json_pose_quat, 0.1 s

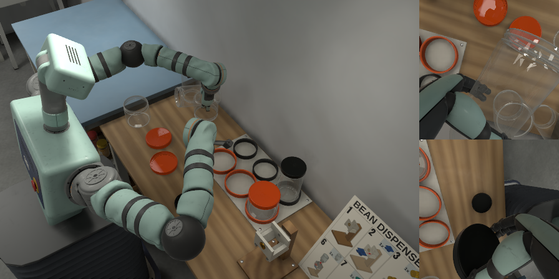R 407 -197 269, 59 61 -53, -62 -9 -78, 77, tips 13 -6 105, 18 84 105, 3 83 105. L 599 82 189, 35 78 -52, 27 45 85, 73, tips 11 5 104, 18 -83 106, 3 -80 106. Base. Camera 7 -872 1173, 37 57 -74, 84 -54 0
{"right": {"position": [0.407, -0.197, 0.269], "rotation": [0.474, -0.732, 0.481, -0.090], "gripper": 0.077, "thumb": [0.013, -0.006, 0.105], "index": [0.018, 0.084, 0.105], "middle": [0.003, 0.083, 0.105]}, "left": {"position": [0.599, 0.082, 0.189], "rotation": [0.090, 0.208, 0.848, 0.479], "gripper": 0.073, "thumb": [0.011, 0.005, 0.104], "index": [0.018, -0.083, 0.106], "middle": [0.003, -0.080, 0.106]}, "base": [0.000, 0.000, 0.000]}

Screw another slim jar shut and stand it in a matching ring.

{"right": {"position": [0.430, -0.163, 0.293], "rotation": [0.506, -0.783, 0.345, -0.109], "gripper": 0.062, "thumb": [0.015, 0.041, 0.102], "index": [0.017, 0.047, 0.103], "middle": [0.005, 0.071, 0.105]}, "left": {"position": [0.583, 0.094, 0.201], "rotation": [0.054, 0.076, 0.895, 0.435], "gripper": 0.059, "thumb": [0.015, -0.043, 0.100], "index": [0.017, -0.056, 0.108], "middle": [0.003, -0.059, 0.103]}}
